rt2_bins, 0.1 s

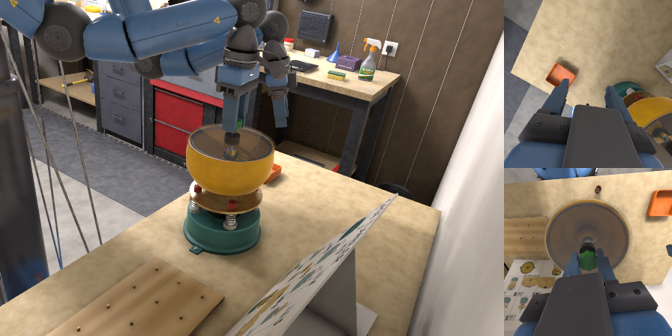R 518 176 277, 0 0 -100, -12 99 0, 32. L 523 407 233, 24 10 -97, 39 -92 1, 70. Camera 904 -464 572, -40 79 -47, 85 51 12

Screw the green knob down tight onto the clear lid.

0 128 128 128 128 128 128 255 128 128 128 128 128 128 65
